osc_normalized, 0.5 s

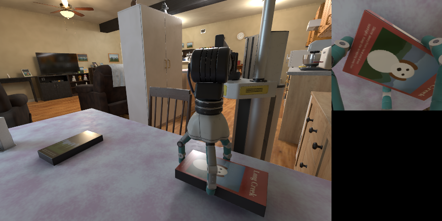R 470 699 49, 0 0 -100, -75 66 0, 117, tips 0 -65 148, 59 35 148, -56 33 147. Camera 597 1009 302, -10 -95 -29, -99 11 -3

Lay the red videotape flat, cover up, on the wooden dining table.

[0.003, -0.003, -0.156, 0.000, 0.000, 0.000, -0.43, 0.000, 0.000, 0.000, 0.000, 0.000, 0.000, 0.000, 0.000, 0.000]
